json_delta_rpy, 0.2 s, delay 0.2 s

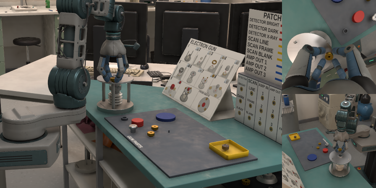R 396 327 157, 0 0 -100, -91 -42 0, 37, tips 0 -28 158, 27 0 157, 0 28 157, -28 0 157. Base. Camera 217 -1446 625, 16 94 -29, 99 -16 2

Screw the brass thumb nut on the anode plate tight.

{"arm": {"position": {"x": 0.2, "y": 0.0, "z": -0.8}, "rotation": {"roll": 0.0, "pitch": 0.0, "yaw": -4.2}, "grip": 0.05, "thumb": {"thumb_x": 0.0, "thumb_y": 2.3, "thumb_z": -1.2}, "index": {"index_x": -0.6, "index_y": 0.0, "index_z": -2.4}, "middle": {"middle_x": 0.0, "middle_y": 0.2, "middle_z": -2.0}, "ring": {"ring_x": 0.6, "ring_y": 0.0, "ring_z": -2.5}}}
